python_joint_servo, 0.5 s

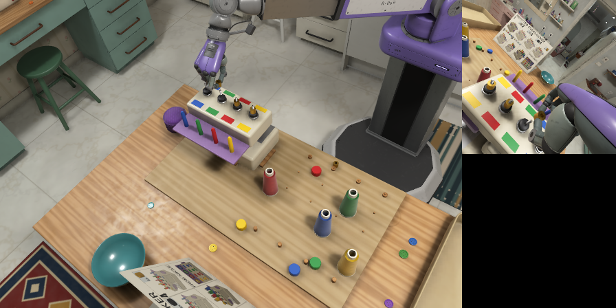R joints 36 102 199 28 -76 -49, 711 -350 267, 1 0 -100, 98 22 1, 0, tips 17 34 104, 19 60 105, 7 33 70, -8 29 65, -17 31 56. Torso joints 693. Base. Camera 1230 266 1037, -37 -45 -81, -65 75 -11
arm.servo_j([0.625, 1.779, 0.199, 0.493, -1.331, -0.854])
arm.gripper.move(0.000)
arm.move_thumb(0.017, 0.034, 0.104)
arm.move_index(0.019, 0.060, 0.105)
arm.move_middle(0.007, 0.033, 0.070)
arm.move_ring(-0.008, 0.029, 0.065)
arm.move_little(-0.017, 0.031, 0.056)
torso.move(0.693)
base.move(0.000, 0.000, 0.000)

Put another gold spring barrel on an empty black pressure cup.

arm.servo_j([0.625, 1.765, 0.197, 0.491, -1.319, -0.860])
arm.move_thumb(0.018, 0.039, 0.102)
arm.move_index(0.020, 0.053, 0.101)
arm.move_ring(-0.008, 0.029, 0.064)
arm.move_little(-0.016, 0.030, 0.058)
base.move(0.000, 0.000, -0.001)
